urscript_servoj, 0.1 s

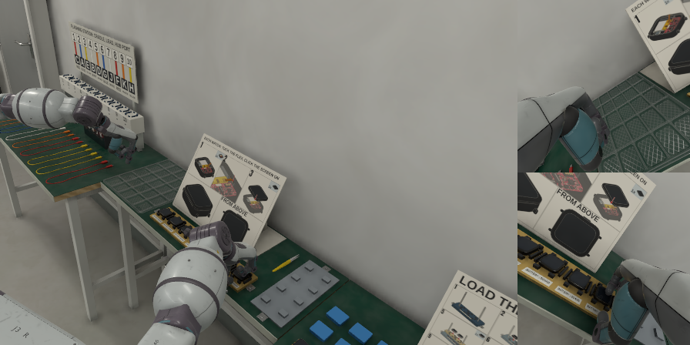R joints 103 60 -76 110 51 -61 46, 780 -257 19, 2 -2 -100, 98 18 2, 21, tips 24 28 133, 26 86 132, 9 54 92. L joints 96 82 -59 123 58 -71 56, 667 431 117, 0 0 -100, -98 -21 0, 0, tips 30 -54 100, 26 -60 154, 8 -54 93. Torso joints 290. Base. Camera 302 -979 868, 51 71 -49, 83 -55 8
servoj([1.8063, 1.0407, -1.3214, 1.9253, 0.8842, -1.0716, 0.7988]) # right
rq_move(210) # right
set_thumb([0.024, 0.028, 0.133]) # right
set_index([0.026, 0.086, 0.132]) # right
set_middle([0.009, 0.054, 0.092]) # right
servoj([1.6752, 1.4385, -1.0335, 2.1482, 1.0079, -1.2323, 0.9756]) # left
rq_move(255) # left
set_thumb([0.030, -0.054, 0.100]) # left
set_index([0.026, -0.060, 0.154]) # left
set_middle([0.008, -0.054, 0.093]) # left
set_torso([0.290])
set_base([0.000, 0.000, 0.0000])

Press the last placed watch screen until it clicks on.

servoj([1.8024, 1.0311, -1.3318, 1.9121, 0.8930, -1.0803, 0.7856]) # right
rq_move(206) # right
set_thumb([0.024, 0.029, 0.133]) # right
set_index([0.024, 0.090, 0.139]) # right
servoj([1.6767, 1.4336, -1.0331, 2.1444, 1.0079, -1.2361, 0.9738]) # left
set_thumb([0.030, -0.055, 0.100]) # left
set_index([0.026, -0.059, 0.154]) # left
set_base([0.000, 0.000, 0.0003])
